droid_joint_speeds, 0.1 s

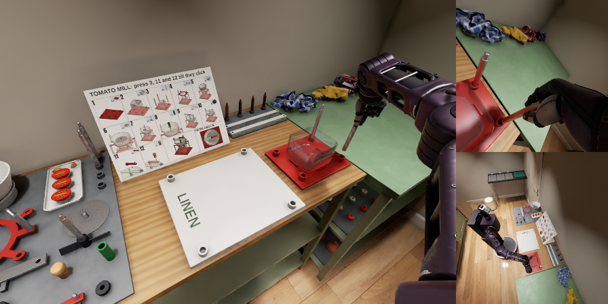R joints 107 53 -118 43 79 -68 53, 570 -552 175, -7 2 -100, 50 -87 -5, 6, tips 12 31 104, 20 50 105, 5 48 105, -8 36 47, -18 35 42. Torso joints 663. Base. Head -14 41. Camera 133 -24 532, 73 -18 -66, -24 -97 0

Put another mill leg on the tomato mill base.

[-0.11, -0.01, 0.02, -0.03, 0.00, 0.08, 0.02, 1.00, 0.000, 0.000, 0.000, 0.000, 0.000, 0.000, 0.000, 0.000, 0.000, 0.000, 0.000, 0.000, 0.000, 0.000, 0.000, 0.000, 0.000, 0.000, 0.00, 0.00, 0.00]
